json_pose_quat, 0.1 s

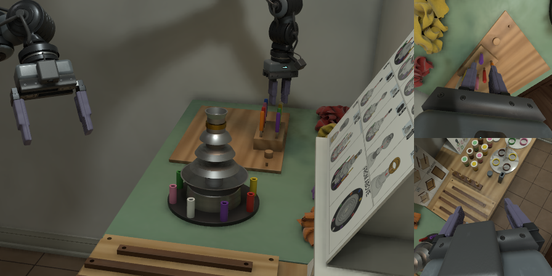R 371 -336 1197, 56 -32 -77, -50 -87 0, 94. L 413 525 1020, 0 0 -100, -64 -77 0, 30. Camera 1033 -952 1561, -47 79 -39, 86 52 2
{"right": {"position": [0.371, -0.336, 1.197], "rotation": [0.089, 0.907, -0.244, 0.331], "gripper": 0.094}, "left": {"position": [0.413, 0.525, 1.020], "rotation": [0.000, -0.941, 0.338, -0.002], "gripper": 0.030}}

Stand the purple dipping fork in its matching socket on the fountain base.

{"left": {"position": [0.413, 0.525, 1.016], "rotation": [0.001, -0.941, 0.338, -0.003]}}
